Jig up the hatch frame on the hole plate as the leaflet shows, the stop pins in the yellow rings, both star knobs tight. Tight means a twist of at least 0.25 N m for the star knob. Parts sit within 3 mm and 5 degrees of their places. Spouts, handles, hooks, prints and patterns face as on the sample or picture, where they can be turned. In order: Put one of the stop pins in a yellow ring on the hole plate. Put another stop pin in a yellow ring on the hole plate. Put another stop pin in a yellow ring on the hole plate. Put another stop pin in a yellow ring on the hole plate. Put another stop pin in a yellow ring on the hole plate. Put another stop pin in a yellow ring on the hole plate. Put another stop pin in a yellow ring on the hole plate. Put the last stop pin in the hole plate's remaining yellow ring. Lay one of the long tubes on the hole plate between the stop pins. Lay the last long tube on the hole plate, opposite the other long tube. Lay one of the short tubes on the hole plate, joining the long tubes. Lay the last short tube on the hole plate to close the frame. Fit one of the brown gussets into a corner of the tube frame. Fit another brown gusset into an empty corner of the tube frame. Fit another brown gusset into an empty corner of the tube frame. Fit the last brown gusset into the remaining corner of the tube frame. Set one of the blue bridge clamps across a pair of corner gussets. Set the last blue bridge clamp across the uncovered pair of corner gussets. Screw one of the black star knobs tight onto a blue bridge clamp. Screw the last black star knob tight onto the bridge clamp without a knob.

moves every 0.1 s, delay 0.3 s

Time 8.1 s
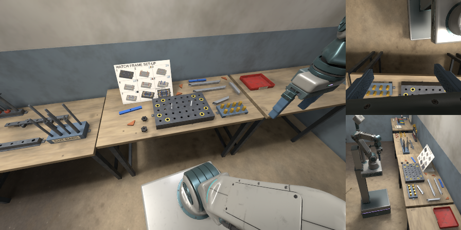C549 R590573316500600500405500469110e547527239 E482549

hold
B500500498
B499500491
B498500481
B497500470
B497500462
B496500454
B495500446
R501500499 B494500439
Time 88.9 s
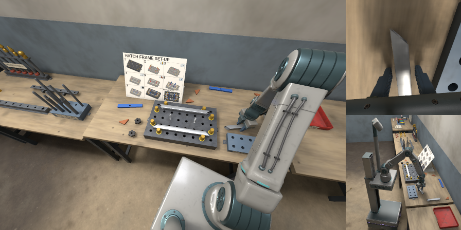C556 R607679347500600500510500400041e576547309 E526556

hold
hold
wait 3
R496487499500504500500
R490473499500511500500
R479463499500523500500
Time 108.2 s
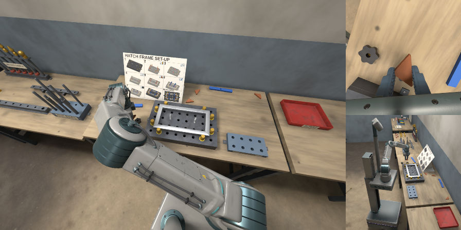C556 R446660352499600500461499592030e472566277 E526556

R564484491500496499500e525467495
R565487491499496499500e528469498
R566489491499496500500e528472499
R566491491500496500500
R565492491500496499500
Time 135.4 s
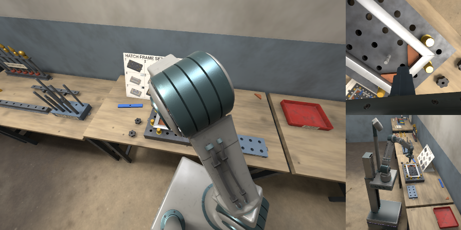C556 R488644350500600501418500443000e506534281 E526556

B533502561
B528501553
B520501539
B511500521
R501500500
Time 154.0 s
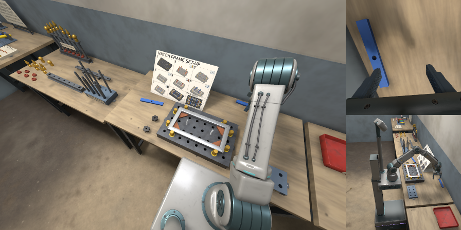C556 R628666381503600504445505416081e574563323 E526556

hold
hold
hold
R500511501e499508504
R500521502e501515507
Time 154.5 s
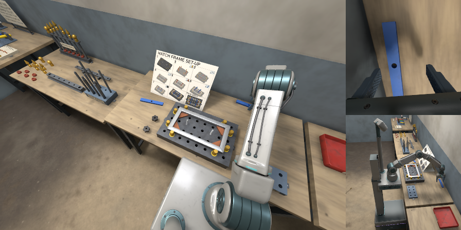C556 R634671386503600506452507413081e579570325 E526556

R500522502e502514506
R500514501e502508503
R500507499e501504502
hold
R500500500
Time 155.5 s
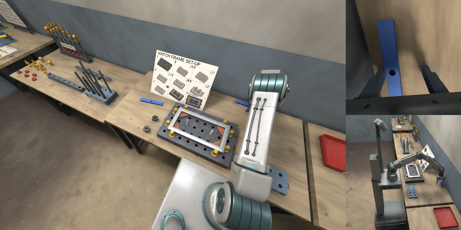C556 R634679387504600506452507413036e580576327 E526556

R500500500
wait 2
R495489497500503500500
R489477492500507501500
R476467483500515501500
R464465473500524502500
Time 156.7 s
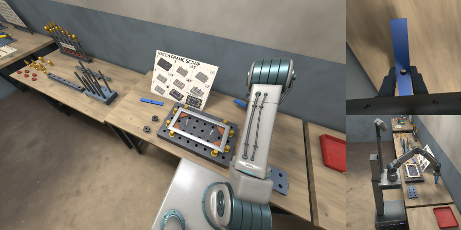C556 R617664375503600505424505436025e562553319 E526556

R448484461499524501500
R448485462499525502500e463474467
R447487461499525502500e464476465
R447489461499526501500e466479463
R447491462499528501500e469481461
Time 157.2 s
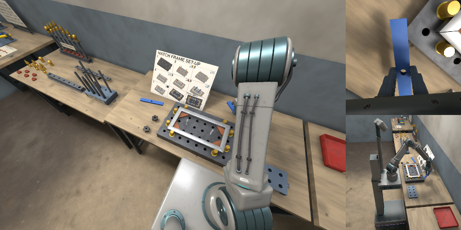C556 R590655355502600503403503476025e541537303 E526556

R450493464499530501500e472485462
R455497467498529501500e476489467
R466502475499523501500e482495478
R478505483499515501500
R490503492
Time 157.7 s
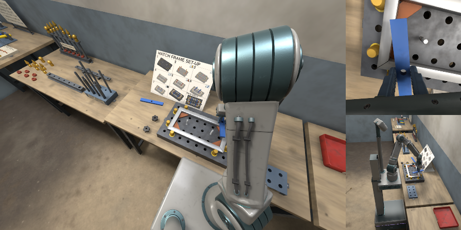C556 R563650336501600501404501526025e525528284 E526556

R497500498500502500500
R500499500
hold
R500499500
hold
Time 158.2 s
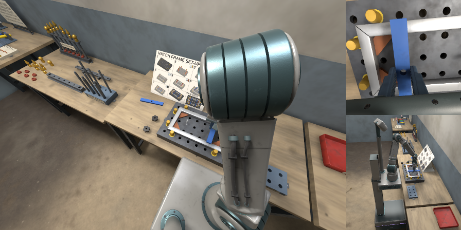C556 R555652330500600500410500544025e522527281 E526556

hold
R500499500
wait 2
R501502501499500498500
R501505501498500497500
R501508501
R501511500
R501515500
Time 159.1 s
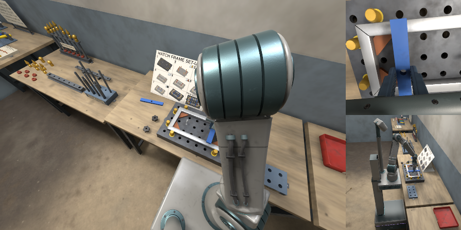C556 R555654330503600499410503544025e520529283 E526556

R500517500
R500510500
R501503500
hold
hold
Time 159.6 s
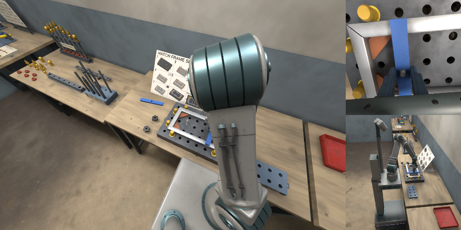C556 R555660330503600499410503544025e520532289 E526556

R501501500500500499511
hold
hold
hold
R498493501500499500500
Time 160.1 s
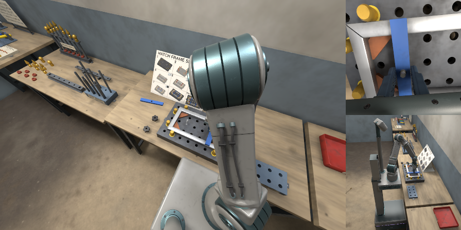C556 R555661330504600499410504544036e520532289 E526556

R495480503500497501500
R484472512500490501500
R468473524500479501500e491495482
R454481535499471500500
R447491539499468500500
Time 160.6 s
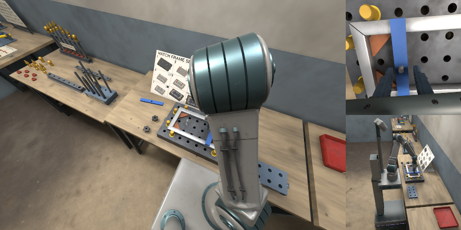C556 R552654332503600499408503538036e519529284 E526556

R446499541499469501500
R446504542500471502500e480519519
R445508542500473501505
R444510541500474501500
R445512541500475501500
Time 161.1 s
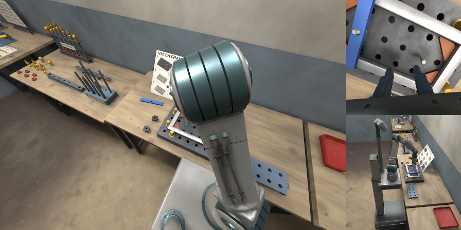C556 R526649352503600499401502485036e511534286 E526556

R446513541500476501500e482531526
R446515541500475501500e482535527
R446517541501475502500e484539528
R447518541501474502500
R447520541500472501500
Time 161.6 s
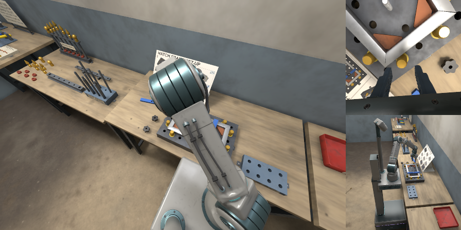C556 R497656373503600499418501443041e500550299 E526556

R450521540500471501500
R454522536501471501500
R461520531501474502500
R471519523501481501500
R483516515501489501500
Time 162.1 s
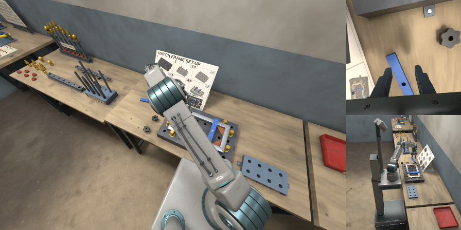C556 R468667395501600500461500408041e496576315 E526556

R493509507
R499502502500499501500
hold
hold
R500510500
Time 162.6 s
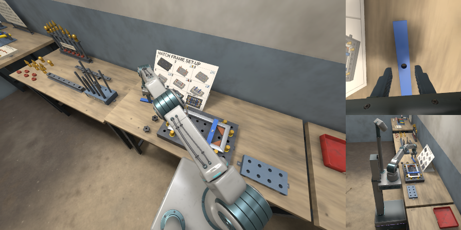C556 R461672400500600500474500403041e496592322 E526556

R500520499
R500522499
R500514500
R500507500
hold
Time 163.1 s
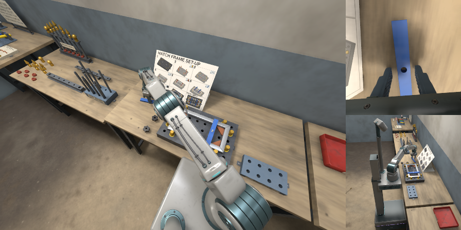C556 R461679400500600500474500403041e496595322 E526556

hold
R500499499500500500460
hold
hold
hold
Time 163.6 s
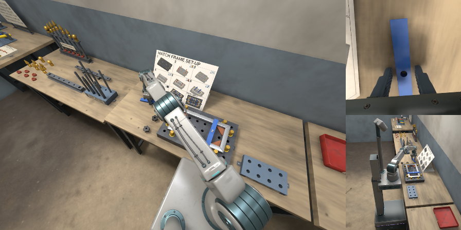C556 R461680400500600500474500403039e496597323 E526556

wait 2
R502487498500498500500
R507474495500495500500e497472491
R517463485501487500500
R529462474500478500500
R539465465500472500500
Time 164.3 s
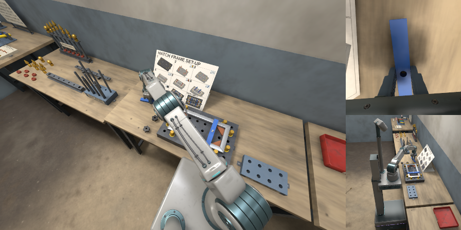C556 R463674398500600500480500402025e496591321 E526556

R544470461500471500500
R546475458499472499500
R547478457499473499500
R548481457499473500500e530454474
R549483457500473500500
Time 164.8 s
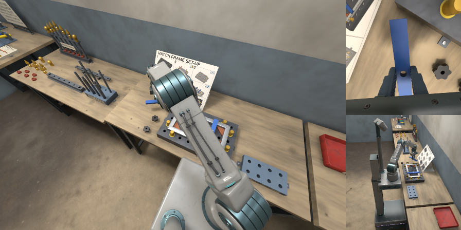C556 R484659379500600500528500404025e504557308 E526556

R549486457500473500500
R549489457499472500500
R547493459499470499500
R542496463500469499500
R532501472500476500500
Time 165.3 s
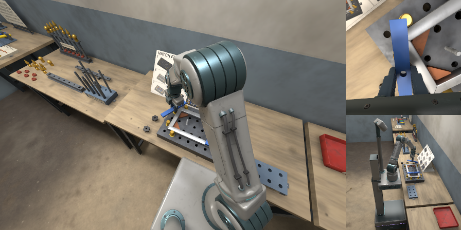C556 R507652359500600500567501426025e522535294 E526556

R521505482499484500500
R511504491499492500500
R503501497e498500499
hold
hold
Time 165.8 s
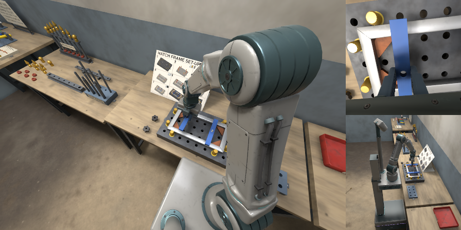C556 R521653346500600500590500456025e533528288 E526556

R500501500
R499504499
R499508499
R500510500
R500514500
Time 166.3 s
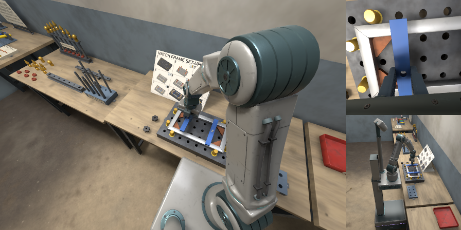C556 R521654346500600500590500456025e531529289 E526556

R500516500
R500511500
R501503500501500500500
hold
hold
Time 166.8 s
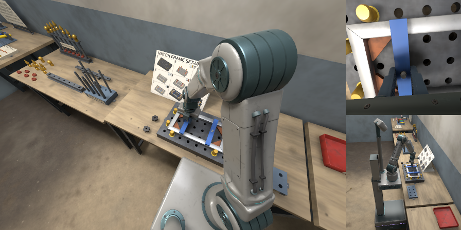C556 R521661346500600500590500456025e530532294 E526556

R500501500500500500511
hold
R500500500
hold
R500497500
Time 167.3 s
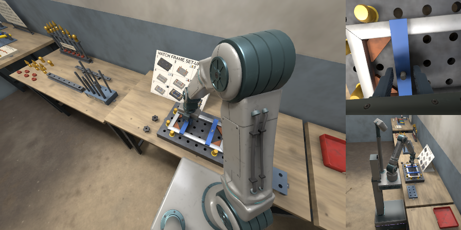C556 R521662346500600500589500455036e530532294 E526556

R499488500
R494477500501499500500
R479470498501497500500
R462471497500496500500
R447483497499496500500
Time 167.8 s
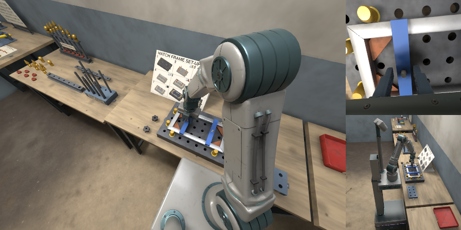C556 R520657346500600501590501456036e531530290 E526556

R441497497500496500520e473507499
R439509496500495500500
R439515495500495500500
R442520496500496500500
R443523496500496500500
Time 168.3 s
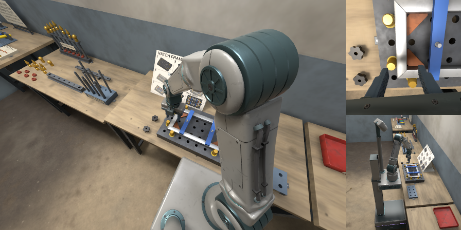C556 R494651344500600501593500463056e521530287 E526556

R446527496500496500500
R451528497500496500500e466527509
R464526498500497501500e472523507
R478520498500498501500
R491511499
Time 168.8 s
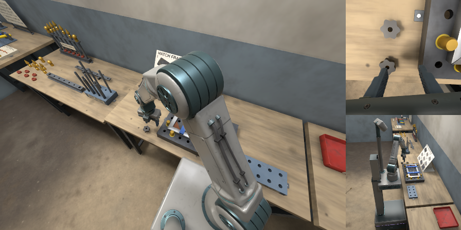C556 R465663342501600500595499470056e503543292 E526556

hold
hold
hold
hold
R500512500
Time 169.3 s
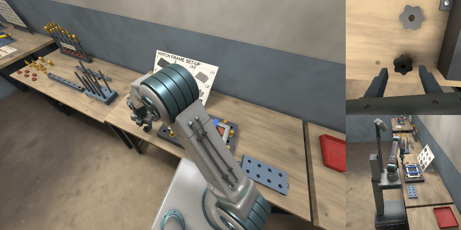C556 R459669342500600500596500472056e498547294 E526556

R499524500
R500525500
R500516500
R501507500
hold
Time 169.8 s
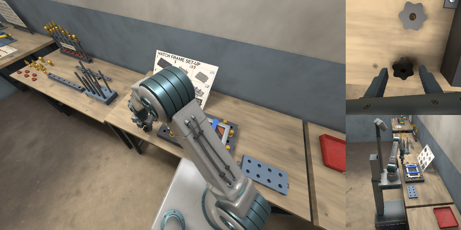C556 R459676342500600500596500472056e496551297 E526556

hold
R500499499501500500460
R500499499500500500460
R500500500500500500460
R501500501500500500490
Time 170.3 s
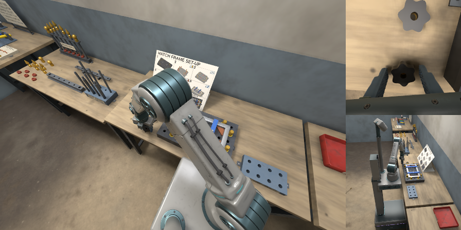C556 R459678342500600500596500472037e496552297 E526556

R500500500500500500490
R500500500500500500490
R500500500
hold
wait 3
R502487500500499500500
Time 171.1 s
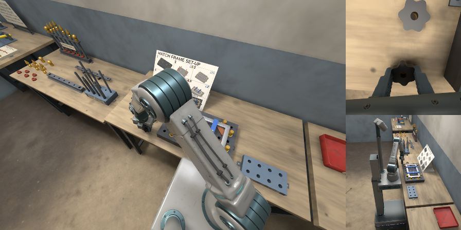C556 R459678342500600500596500472037e496552297 E526556

R505473500500498500500
R517460501500493500500
R530455501500487500500e532469487
R544458503500482500500e539468488
R553465503500480500500e541471490
R558473504499480500500e542476492
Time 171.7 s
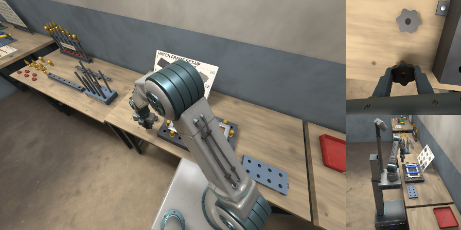C556 R467661342500600501599501485037e505542293 E526556

R560479504499481500500
R562485504500481499500
R561489504500481499500e543487498
R550494503500483500500e541492502
R538498503500485500500e537496505
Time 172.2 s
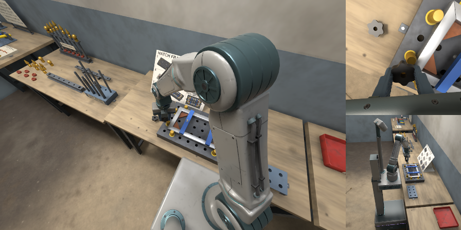C556 R495650345499600501599500517037e526530288 E526556

R531501502499487499500e539500508
R528502502500488499500e543504510
R526506502500490500500e539506511
R519508501500493501500e529506510
Re515504506
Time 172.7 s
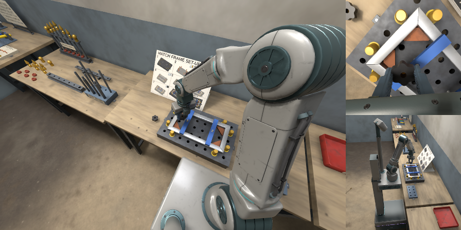C556 R516649346500600500590499543037e548528291 E526556

R502502500500499500500
hold
hold
R501503500
R501506499e504503505
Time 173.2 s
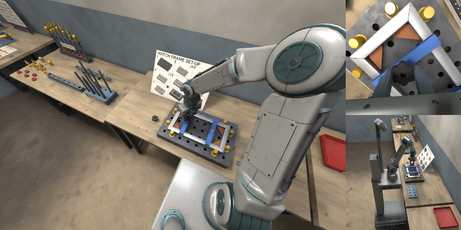C556 R521651346500600500587500549037e556530294 E526556

R500509499e506505507
R500509500e505506508
R500506500
hold
hold
